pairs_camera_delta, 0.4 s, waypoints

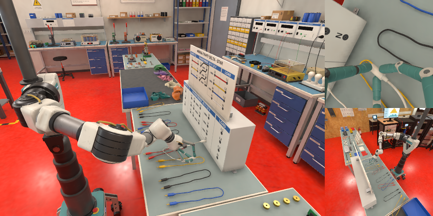R 161 281 1027, 60 63 50, -77 62 14, 15, tips 0 -20 200, 10 1 196, -11 2 197. Base. Camera 1619, -1 -88 -48

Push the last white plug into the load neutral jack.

position x=+82 y=+10 z=+26 rotation rx=+0.1 ry=+0.2 rz=-0.3 grip=-15 thumb thumb_x=+0 thumb_y=+1 thumb_z=+0 index index_x=-17 index_y=-1 index_z=-5 middle middle_x=+17 middle_y=-3 middle_z=-6 | base forward=+0 left=+0 turn_left=+0.0
